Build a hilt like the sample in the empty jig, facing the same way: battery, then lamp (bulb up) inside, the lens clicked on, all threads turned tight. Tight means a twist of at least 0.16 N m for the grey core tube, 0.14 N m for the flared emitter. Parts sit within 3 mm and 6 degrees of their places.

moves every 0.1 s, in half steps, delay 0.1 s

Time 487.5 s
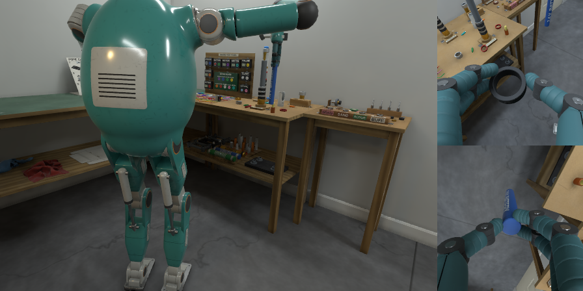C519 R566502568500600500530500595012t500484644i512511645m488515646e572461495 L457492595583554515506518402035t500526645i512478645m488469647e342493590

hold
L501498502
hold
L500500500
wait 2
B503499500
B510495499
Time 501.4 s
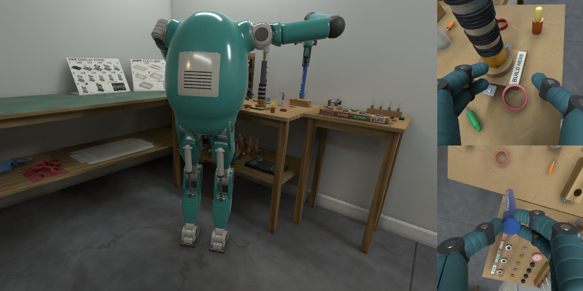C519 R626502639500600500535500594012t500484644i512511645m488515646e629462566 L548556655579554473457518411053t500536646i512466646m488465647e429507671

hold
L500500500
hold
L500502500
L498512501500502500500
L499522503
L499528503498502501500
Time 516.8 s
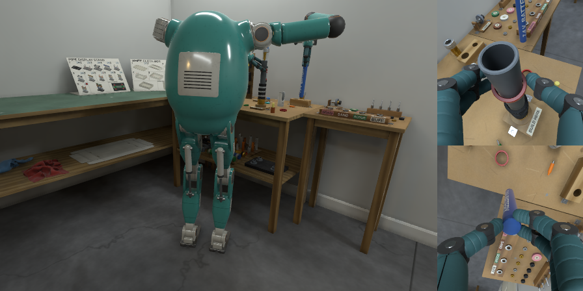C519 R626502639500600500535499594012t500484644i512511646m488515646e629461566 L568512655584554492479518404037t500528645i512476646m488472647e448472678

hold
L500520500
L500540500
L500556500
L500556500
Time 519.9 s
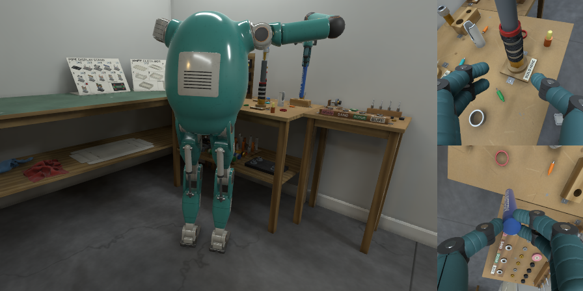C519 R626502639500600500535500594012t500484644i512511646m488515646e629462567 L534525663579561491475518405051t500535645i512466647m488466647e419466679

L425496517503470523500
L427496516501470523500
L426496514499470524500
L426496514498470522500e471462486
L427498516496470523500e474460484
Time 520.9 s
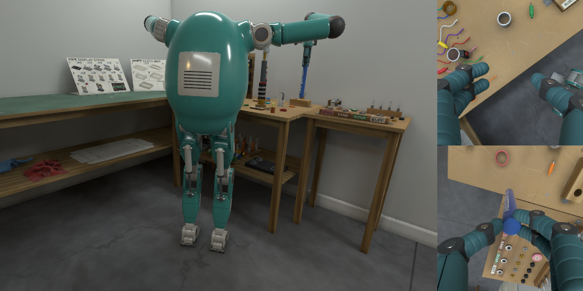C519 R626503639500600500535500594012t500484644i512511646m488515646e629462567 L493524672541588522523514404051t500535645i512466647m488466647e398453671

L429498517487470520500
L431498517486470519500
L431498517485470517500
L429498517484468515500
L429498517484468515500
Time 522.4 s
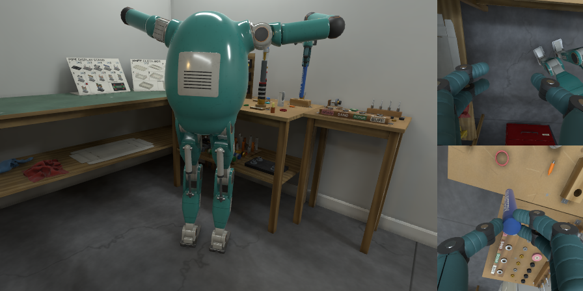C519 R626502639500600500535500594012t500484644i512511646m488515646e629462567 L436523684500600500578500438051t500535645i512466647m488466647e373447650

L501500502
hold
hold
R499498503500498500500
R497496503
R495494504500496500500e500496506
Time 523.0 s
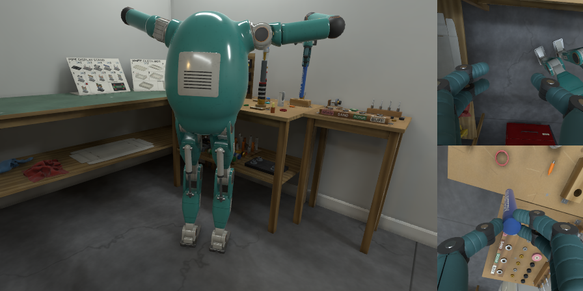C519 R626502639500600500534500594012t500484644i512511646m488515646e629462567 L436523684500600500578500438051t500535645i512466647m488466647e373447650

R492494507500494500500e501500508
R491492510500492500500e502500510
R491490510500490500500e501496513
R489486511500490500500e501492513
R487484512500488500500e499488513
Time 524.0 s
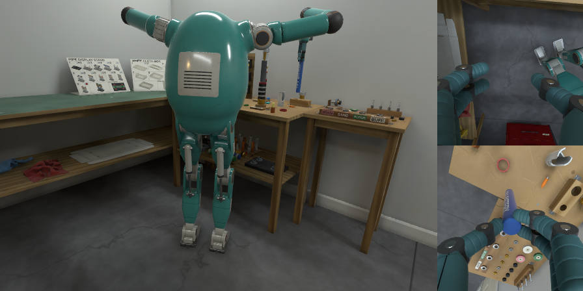C519 R620495644501600500516500599012t500484644i512511646m488515646e628456572 L436523684500600500578500438051t500535645i512466647m488466647e373447650

R491474506501488502500e495478504
R493476503500490500500e496482506
R494474502500490500500e496484506
R496472500500490500500e496484506
R496474500500490500500e497488503
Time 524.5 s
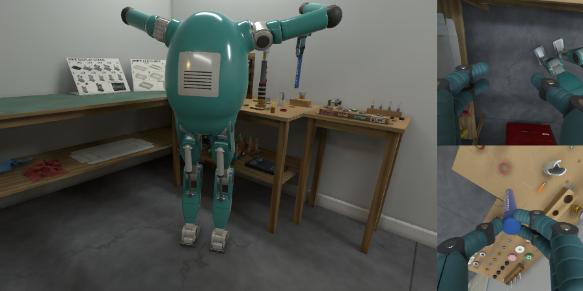C519 R618489646500600500506500600012t500484644i512511646m488515646e627450574 L436523684500600500578500438051t500535645i512466647m488466647e373447650

R495470498500490500500e496486501
R496474495500490500500e496486501
R498474494500490500500e497488497
R497472493500492500500e496486495
R497476493498492501500e496486500
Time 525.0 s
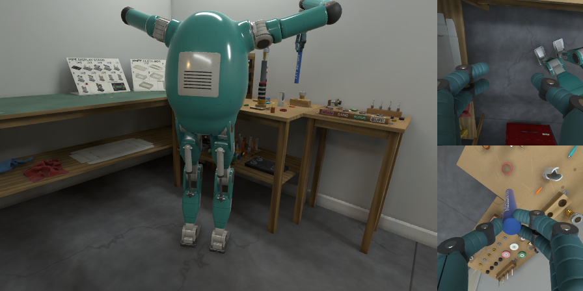C519 R617482645500600501497499600012t500484644i512511646m488515646e626446574 L436523684500600500579500438051t500535645i512466647m488466647e373447650

R499476492500492500500
R499476492500492500500
R498480490500494500500
R498482490500494500500
R499482492500494500500
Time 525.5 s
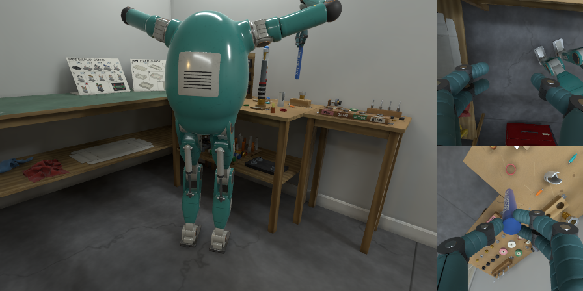C519 R617476643500600500490500599012t500484644i512511646m488515646e625444573 L436523684500600500578500438051t500535645i512466647m488466647e373447650

R499484492500494500500
R497488493500496500500
R497490493500496500500
R500490494e496494495
R500492496500498500500e496494495
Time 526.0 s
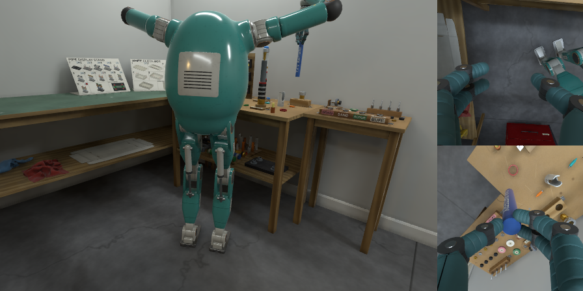C519 R616473640500600500485500599012t500484644i512511646m488515646e625443572 L436523684500600500578500438051t500535645i512466647m488466647e373447650

R499494496500498500500e499496496
R499498496e499498498
hold
hold
hold
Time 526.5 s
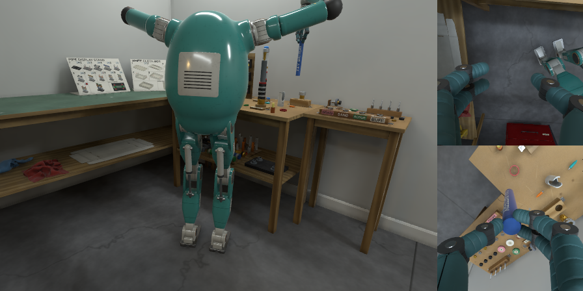C519 R616471639500600500484500599012t500484644i512511646m488515646e624442571 L436523684500600500579500438051t500535645i512466647m488466647e373447650

hold
hold
B501500496
B503500485
L500500500 B506499470
B509498455
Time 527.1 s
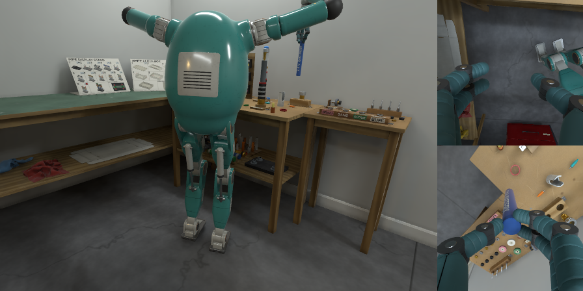C519 R617471637500600500486500599012t500484644i512511646m488515646e624442569 L438523686500600500577500437051t500535645i512466647m488466647e375447652

B512498443
B514498434
B515497429
B516497427
B515497428
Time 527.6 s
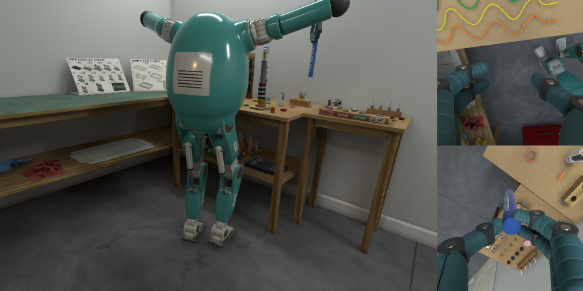C519 R629472615500600500507500600012t500484644i512511646m488515646e621442547 L464523700500600500562500422051t500535645i512466647m488466647e395447681

B514498434
B512498441
B510498452
B507499466
B504499481
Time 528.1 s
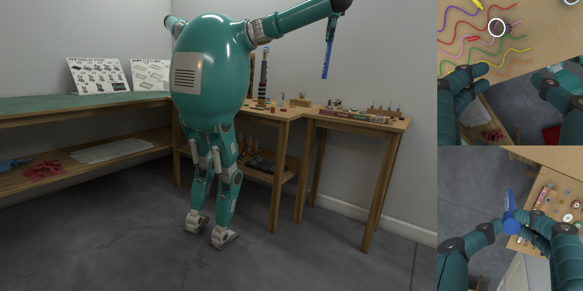C519 R636472588500600500530500595012t500484644i512511646m488515646e613442523 L495523709500600500542500409051t500535645i512466647m488466647e424447706

hold
hold
hold
hold
hold
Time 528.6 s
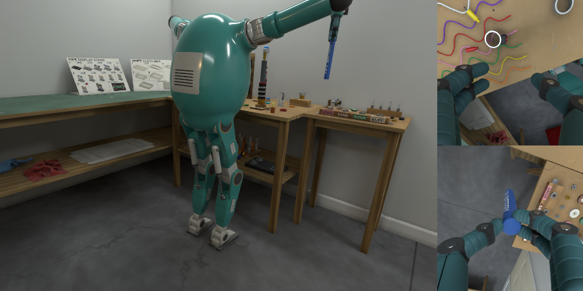C519 R637472584500600500533500594012t500484644i512511646m488515646e611442520 L500523709500600500539500408051t500535645i512466647m488466647e428447709

R483492517500498500500
R465484536500496500500
R444476558500486500500
R433472572500476500500
R429470576500468500500
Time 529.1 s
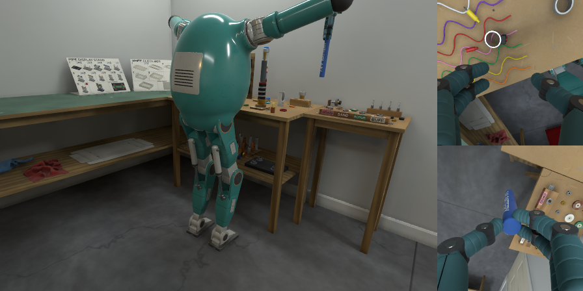C519 R630469591500600500529500596012t500485644i512511646m488515646e614442525 L500523709500600500539500408051t500535645i512466647m488466647e428447709

R432470573500464500500
R434472570502462501500e518480575
R431470570502462501500e511474577
R431470570500462500500e508474582
R433472572500462500500e501470584
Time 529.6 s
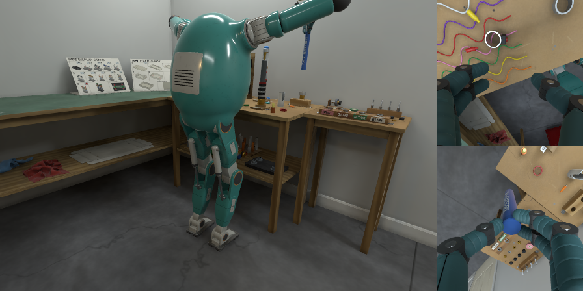C519 R612461610500600500496500600012t500485644i512511646m488515646e620438545 L500523710500600500539500408051t500535645i512466647m488466647e428447709

R432474573500462503500e489458576
R433472572502462501500e478448567
R431470570502462501500e468440564
R434472570500462500500e464446572
R434470570500462500500t500532481i500477488m500470484e464458574
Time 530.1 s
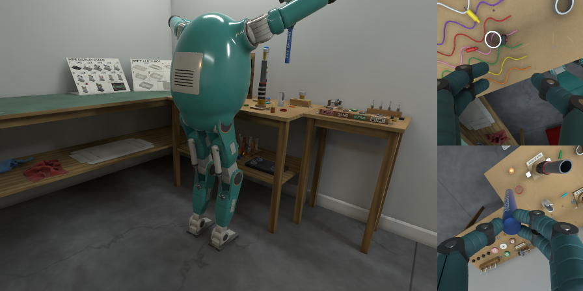C519 R593454630500600500462500592012t500485644i512511646m488515646e616426566 L500523710500600500539500408051t500535645i512466647m488466647e428447709

R433474572502462501500e460462573
R429480573502468501500e453464575
R430482572503474500500
R446500556500484500500
R468512536500494500500
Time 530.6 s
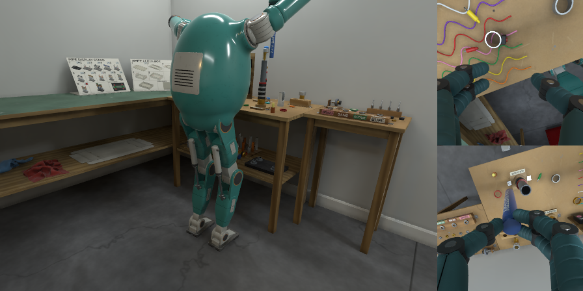C519 R575447649500600500435500576012t500484644i512511646m488515646e604416586 L500523710500600500539500408051t500535645i512466647m488466647e428447709

R487510515
hold
hold
hold
E500498
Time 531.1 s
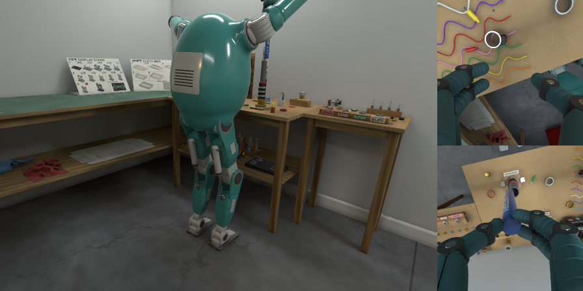C519 R570449654500600500433500574012t500484644i512511646m488515646e602416591 L500523709500600500539500408051t500535645i512466647m488466647e428447709

E497482
E493453
E488419
E484393
E483382
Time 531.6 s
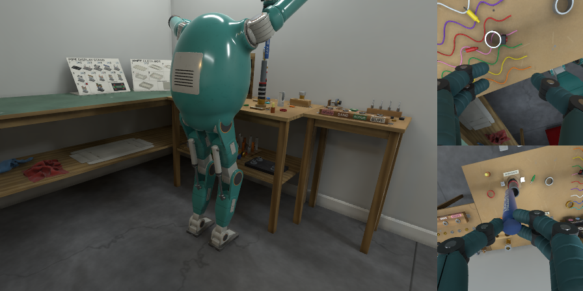C519 R570449654500600500433500574012t500484644i512511646m488515646e602416591 L500523710500600500539500408051t500535645i512466647m488466647e428447709

E484391
E488417
hold
hold
hold
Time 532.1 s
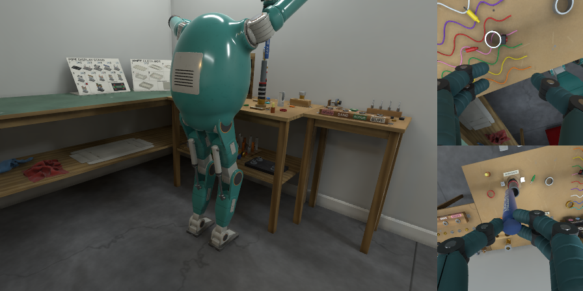C519 R570449654500600500433500574012t500484644i512511646m488515646e602416591 L500523710500600500539500408051t500535645i512466647m488466647e428447709

hold
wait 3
R499500502
R496500507
R493502507
R492502509
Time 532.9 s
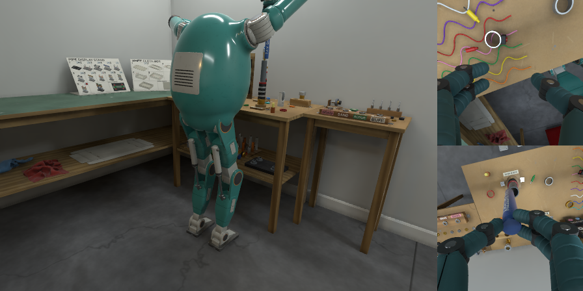C519 R570449654500600500433500574012t500484644i512511646m488515646e602416592 L500523710500600500539500408051t500535645i512466647m488466647e428447709

R494504508
R496506507
R497508505
R497510505
R498510503
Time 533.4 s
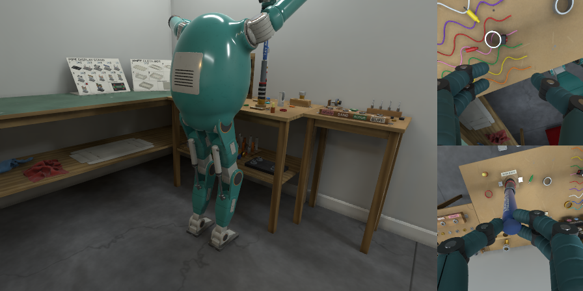C519 R568451656500600500433500574012t500484644i512511646m488515646e601416594 L500523710500600500539500408051t500535645i512466647m488466647e428447709

R498510499
hold
hold
hold
R502522497503500502500
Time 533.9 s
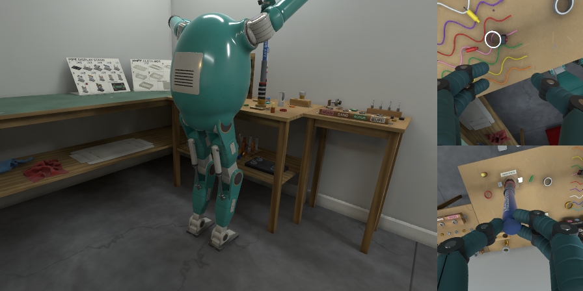C519 R568453656500600500433500574012t500484644i512511646m488515646e602417594 L500523710500600500539500408051t500535645i512466647m488466647e428447709

R506546492506500502500e524514478
R506564492e524518482
R501570496502500501500e523524491
R498572499e520526499
R500574500e519528501
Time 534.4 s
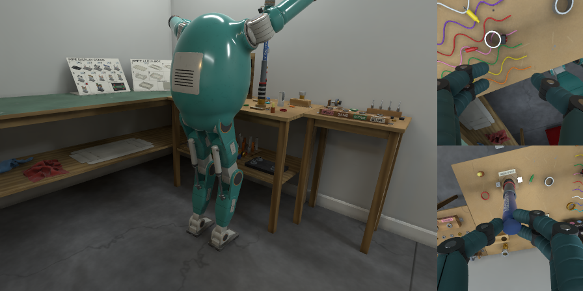C519 R569465655499600503433497574012t500484644i512511646m488515646e607421591 L500523709500600500539500408051t500535645i512466647m488466647e428447709

R500574500e517528504
R500572500e515526503
R501576498e516530506
R498570499e513526506
R500556500
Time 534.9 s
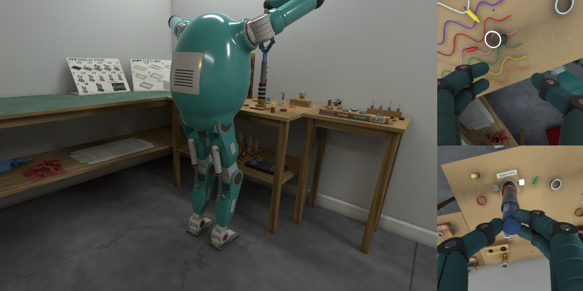C519 R569485655499600502433497574012t500484644i512511646m488515646e611429592 L500523710500600500539500408051t500535645i512466647m488466647e428447709

R500538500t500525487i500482491m500477489
R500516500t500509496i500494497m500492497
Rt500499500i500501500m500501500
Rt500498500i500502500m500502500
R500500500t500497500i500503500m500503500
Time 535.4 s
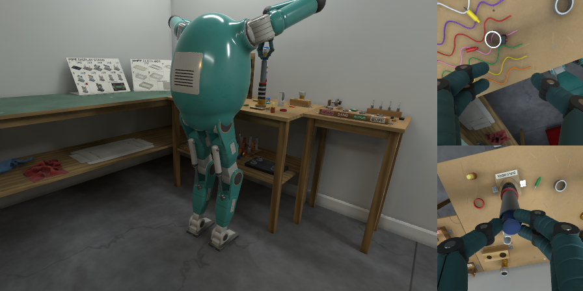C519 R569494655499600503433497574015t500483645i512513646m488516646e613433593 L500523710500600500539500408051t500535645i512466647m488466647e428447709

Rt500497500i500504500m500503500
Rt500497500i500505500m500503500
Ri500506500
Rm500502500
Rt500499501i500503501
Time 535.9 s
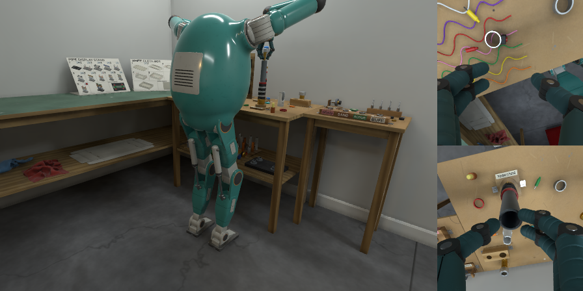C519 R569495655499600503433497574024t500479645i512518646m488521647e613433593 L500523710500600500539500408051t500535645i512466647m488466647e428447709

R500496500t500499501 L500502500m500501500
R503484499 L501514506500494500500
R510472499t500499500 L501528510500486500500
R539478500500504500500 L500532514500478500500
R568492500500508500500t500496500i500504500m500504500 L500532514500470500500
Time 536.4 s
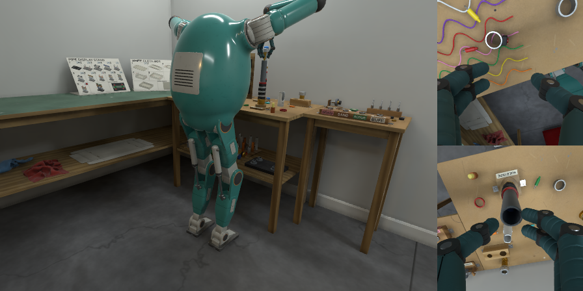C519 R570491655499600502433497574027t500477646i512522647m488522647e613432592 L500526711500600500544500410051t500535645i512466647m488466647e429448710

R590512498498516499500t500488500i500512500m500512500 L501530513500464500500
R600524497498524499500e522518464 L502528511501462498500
R604530500498526499500e519518467 L502528511501462498500
R602532499498526499500e517522471 L499528512500462500500
R602534499498526499500e516524477 L499528512500462500500
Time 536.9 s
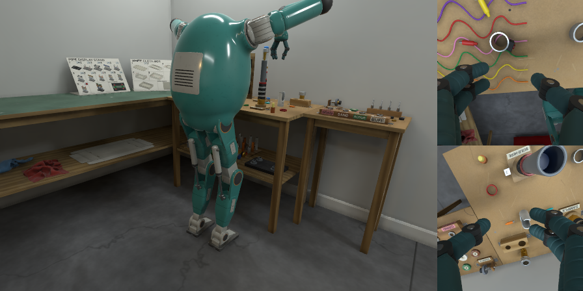C519 R593494655499600502446498584050t500466646i512532647m488533647e618436583 L500534714500600500570500428051t500535645i512466647m488467647e430452711

R605532498499526497500e514524483 L499528512501462498500
R605536498498528499500e512524489 L499532512500462500500
R602534499498526499500 L502528511501462498500
R599538499498524499500 L502528511501462498500
R590544498498520499500 L499530512500462500500
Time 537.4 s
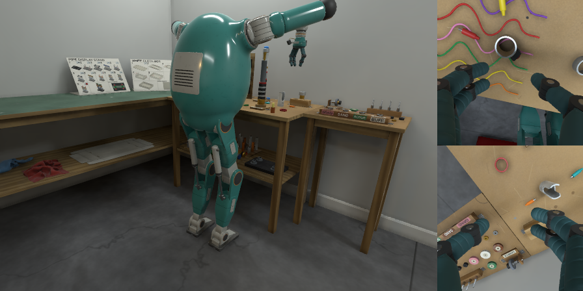C519 R620503654499600500468499595052t500465646i512533647m488534647e622442580 L500542717500600500590500457051t500535645i512466647m488467647e432455712

R563542499501512498500 L501528510500464500500
R536536500 L499530509500464500500
R514522500501502498500 L499530509500464500500e511508505
R504506501 L500532507501466498500
L501532506501474498500
